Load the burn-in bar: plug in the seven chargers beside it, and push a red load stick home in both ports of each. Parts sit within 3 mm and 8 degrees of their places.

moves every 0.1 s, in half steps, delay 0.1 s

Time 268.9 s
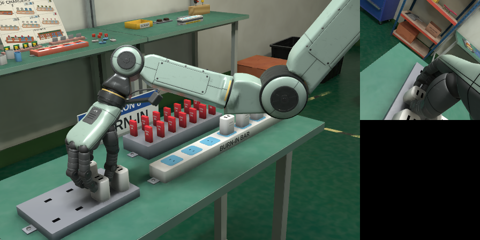C522 R452618459500600500431500428025t520534648i531577650m508578649r487548578e553576475

R500490500t503531489i498484495m499487495
R500476500m499486495r500500497
R500450500i498483495r500500497
R501420502r500500497
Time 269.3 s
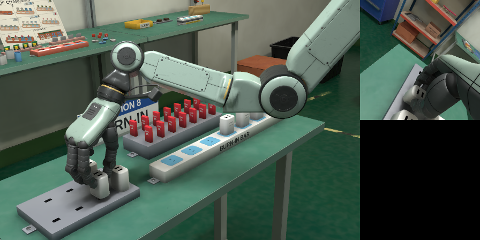C522 R452610459500600500431500428024t520535648i531578650m508578650r487549574e552575476

R505412506500504500500r500501497
R517430517499514498500m500486494r500501497
R533456533499526498500
R553480552500538500500r500501497
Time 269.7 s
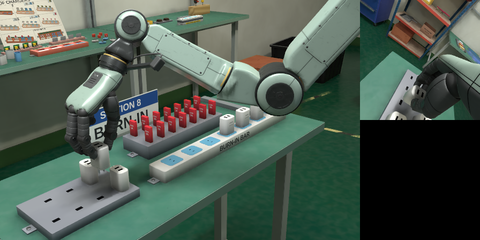C522 R457596465500600500421500439024t520535648i531577650m509578649r487550570e553576477

R568498565500546500500
R575506571499552498500
R577510574499554498500r500502498
R575510575501554497500
